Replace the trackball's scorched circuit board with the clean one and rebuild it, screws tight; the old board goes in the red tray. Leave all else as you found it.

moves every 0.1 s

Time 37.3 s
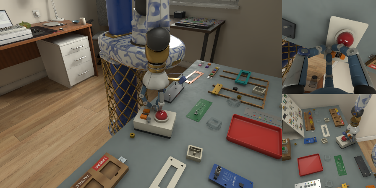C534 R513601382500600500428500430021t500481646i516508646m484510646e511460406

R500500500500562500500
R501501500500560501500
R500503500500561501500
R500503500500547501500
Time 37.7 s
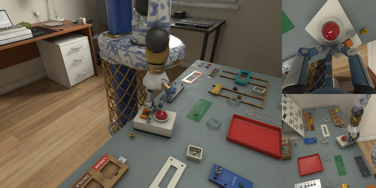C534 R513601382500600500400500502022t500481646i516509646m484510646e517461406

R500501500499524500500
R500500500
R499500500500500500500
hold
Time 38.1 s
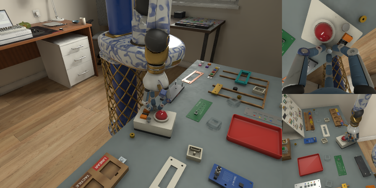C534 R513602382500600500406500534022t500481646i516509646m484510646e518462406

hold
Rt500504500i496498500m503498500
hold
Rt500504500i496498500
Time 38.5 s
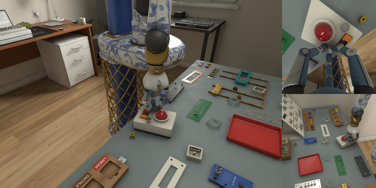C534 R513602382500600500406500534017t500484646i514508647m485509646e518462406

Rt500504500i496497500m503498500
Rt500501500i499500500m499500500
Rt500504498i494496496m506497497
Rt500509495i488493492m512493493
Rt500512494i484490490m516491491
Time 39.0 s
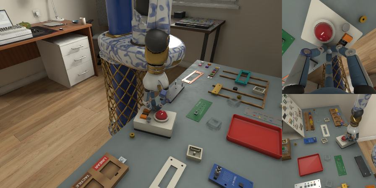C534 R513602382500600500406500534013t500486646i512507646m487508646e518462406

R500500500500487500500i484491491
R500499500500463500500t500511494
R500499500500445500500
R500499501500439499500i485491491
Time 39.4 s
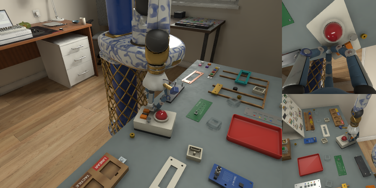C534 R513602382500600500401499489012t500486646i511507646m487507646e516461406

R500499501501438499500i486491491
R500499500501438500500
R500499500500438500500e484500499
R500499500500439499500
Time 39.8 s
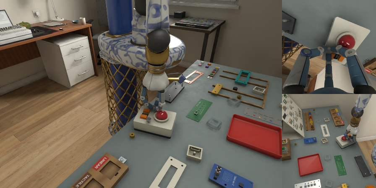C534 R513602382499600500448499415012t500486646i511507646m486507646e510461405

R500500500501439499500t500509495i489492493m513495493
R500500500501439500500t500511494i487491492m515494492
R500499500501439500500i486491491
R500499500501439499500
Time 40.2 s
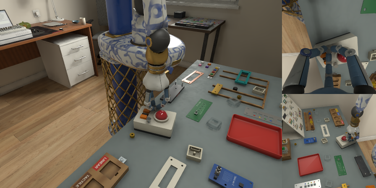C534 R513602382500600500544500410012t500486646i511507646m487507646e504462405

R500500500500439499500
R500500500500438499500
R500499500500438500500
R500499500501438500500
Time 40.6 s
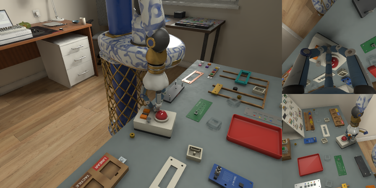C534 R513602382500600500598500479012t500486646i512507646m487507646e496463405

R501500500501438499500e474507500
R501500500501439499500
R501500500500439499500
R501500500500438499500e476509500
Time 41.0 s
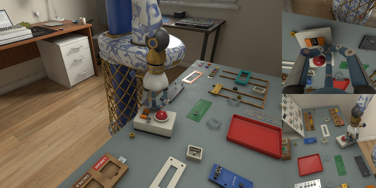C534 R513602382500600500577500564012t500486646i512506646m487507645e486466404

R501500500500452499500
R501500500500476500500
hold
hold
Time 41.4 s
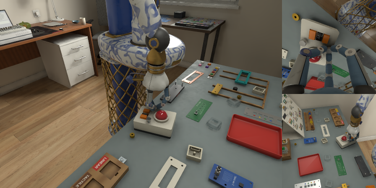C534 R513602382500600500552500585012t500486646i512506646m488507645e481468404

Rt500509496i489493494m511495495
Rt500503498i496498498m504498498
Rt500499500i501500500m499500500
Rt500499500i501501500m499501500
Rt500498500i501501500m498501500
hold
R500499500500504500500
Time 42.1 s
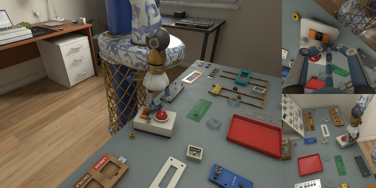C534 R513602382500600500553500585018t500483646i515508647m486508646e482468404

R500498500500525500500i500500499
R500497500500548500500
R500497500500560501500
R500498500500561501500t500501500
